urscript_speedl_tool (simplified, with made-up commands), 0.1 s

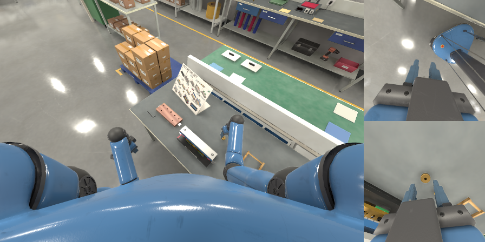R 332 858 368, -1 100 0, 99 1 12, 46. L -303 749 227, 0 100 0, 80 0 -60, 30. Base. Head 0 60. Camera 928, 0 87 50, 100 0 0

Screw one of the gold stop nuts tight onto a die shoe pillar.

right: speedl(in_tool([0.000, 0.007, 0.045, 0.01, 0.02, -0.39]), a=5)
right: rq_move(132)
left: speedl(in_tool([0.000, 0.000, 0.000, 0.00, 0.00, 0.00]), a=5)
left: rq_move(175)
set_base([0.000, 0.000, 0.00])
set_head([0.00, 0.00])
